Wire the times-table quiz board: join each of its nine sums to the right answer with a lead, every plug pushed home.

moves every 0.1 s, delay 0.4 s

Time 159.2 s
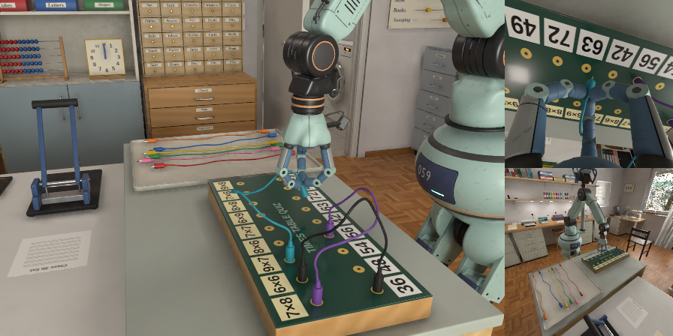C522 R528586436500600500500500400008t500487633i508504631m488507634e580459465

hold
hold
hold
hold
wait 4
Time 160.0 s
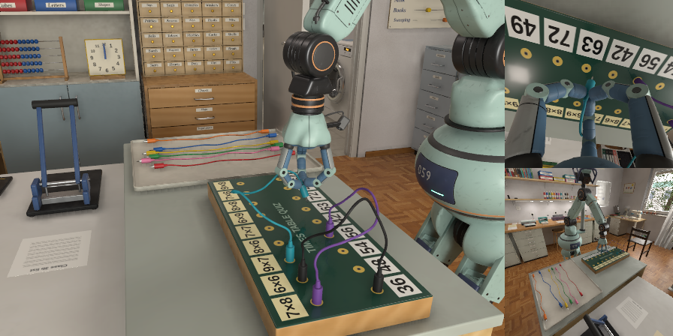C522 R528586436500600500500500400008t500487633i508504631m488507634e580459465

hold
hold
hold
hold
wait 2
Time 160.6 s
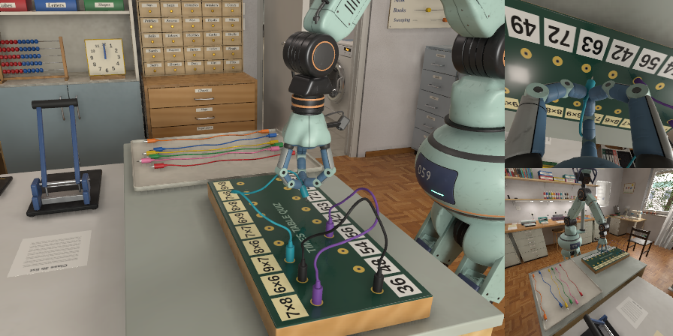C522 R528586436500600500500500400008t500487633i508504631m488507634e580459465

hold
hold
hold
hold
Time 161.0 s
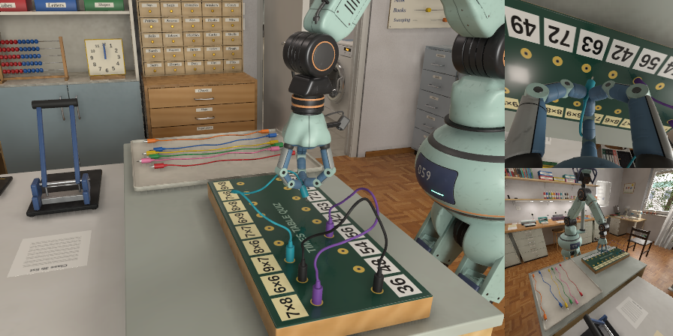C522 R528586436500600500500500400008t500487633i508504631m488507634e580459465

hold
hold
hold
hold
